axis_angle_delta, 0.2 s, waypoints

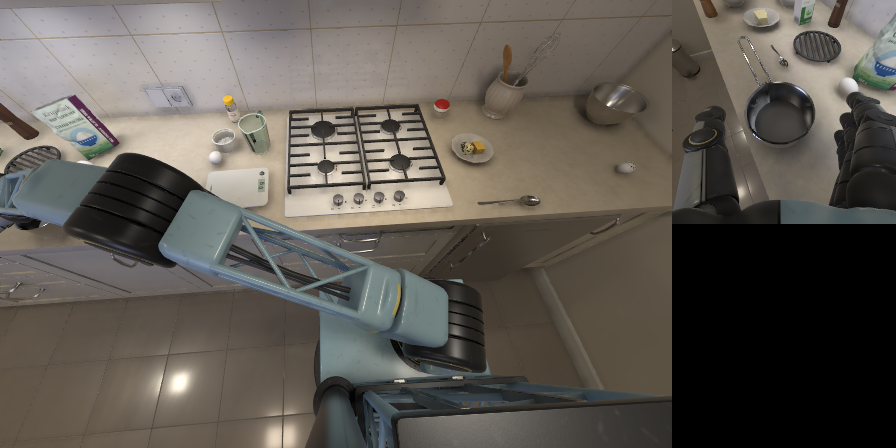R 444 1040 131, 38 73 -57, 88 -47 -1, 152, tips 0 -93 176, 30 90 178, 0 90 178, -30 90 178. Base. Camera 6 201 713, 49 -2 -87, -5 -100 0

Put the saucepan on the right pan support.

position: 0.4 1.1 -1.3; thumb: 0.0 0.0 0.0; index: 0.0 0.0 0.0; middle: 0.0 0.0 0.0; ring: 0.0 0.0 0.0
base: 0.0 0.0 0.0
